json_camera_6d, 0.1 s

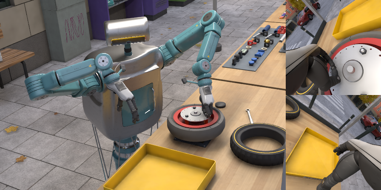R -61 75 1578, 8 89 44, 61 31 -73, 96, tips 15 -12 123, 21 106 124, 4 106 125. L 288 96 1813, 7 89 44, -20 -42 89, 2, tips 17 -34 106, 18 -58 108, 7 -45 63. Base. Camera 1020, -8 -90 -44
{"right": {"position": [-0.061, 0.075, 1.578], "rotation": [0.792, -0.325, 0.518, 0.606, 0.310, -0.733], "gripper": 0.096, "thumb": [0.015, -0.012, 0.123], "index": [0.021, 0.106, 0.124], "middle": [0.004, 0.106, 0.125]}, "left": {"position": [0.288, 0.096, 1.813], "rotation": [-0.978, 0.151, -0.144, -0.196, -0.421, 0.886], "gripper": 0.002, "thumb": [0.017, -0.034, 0.106], "index": [0.018, -0.058, 0.108], "middle": [0.007, -0.045, 0.063]}, "base": [0.000, 0.000, 0.000]}

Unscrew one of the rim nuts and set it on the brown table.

{"right": {"position": [-0.062, 0.074, 1.578], "rotation": [0.792, -0.326, 0.516, 0.605, 0.309, -0.734], "gripper": 0.096, "thumb": [0.015, -0.012, 0.123], "index": [0.021, 0.106, 0.124], "middle": [0.004, 0.106, 0.125]}, "left": {"position": [0.288, 0.096, 1.813], "rotation": [-0.847, 0.291, -0.444, -0.526, -0.341, 0.779], "gripper": 0.000, "thumb": [0.018, -0.036, 0.104], "index": [0.019, -0.053, 0.106], "middle": [0.007, -0.045, 0.063]}, "base": [0.000, 0.000, 0.000]}
